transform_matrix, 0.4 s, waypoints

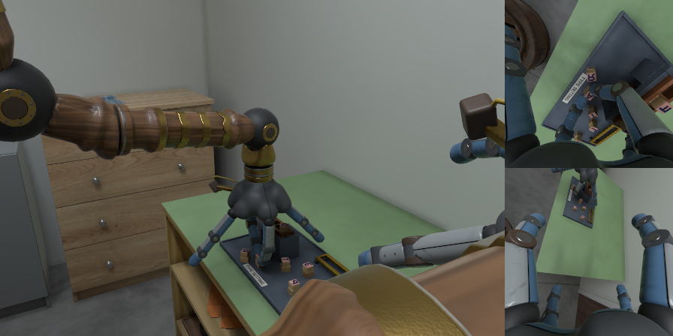R 622 -37 297, 15 75 -64, 97 -22 -3, 195, tips 0 -110 179, 109 0 179, 0 109 179, -109 0 179. L 531 434 38, 0 0 -100, -6 100 0, 11, tips 0 15 178, 144 0 160, 1 -15 178, -143 0 160. Camera 327 -293 508, 24 91 -34, 97 -26 -1
right matrix: 0.161 0.975 0.154 0.622 0.618 -0.221 0.755 -0.037 0.770 -0.026 -0.638 0.297; gripper: 0.195; thumb: 0.000 -0.110 0.179; index: 0.109 0.000 0.179; middle: 0.000 0.109 0.179; ring: -0.109 0.000 0.179
left matrix: -0.998 -0.057 0.003 0.531 -0.057 0.998 0.000 0.434 -0.003 -0.001 -1.000 0.038; gripper: 0.011; thumb: 0.000 0.015 0.178; index: 0.144 0.000 0.160; middle: 0.001 -0.015 0.178; ring: -0.143 0.000 0.160

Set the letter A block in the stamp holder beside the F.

right matrix: 0.160 0.975 0.155 0.622 0.617 -0.221 0.755 -0.037 0.770 -0.025 -0.637 0.298
left matrix: -0.998 -0.066 0.002 0.532 -0.066 0.998 -0.001 0.434 -0.002 -0.001 -1.000 0.059; gripper: 0.000; thumb: 0.000 -0.003 0.166; index: 0.130 0.000 0.170; middle: 0.000 0.011 0.160; ring: -0.130 0.000 0.169
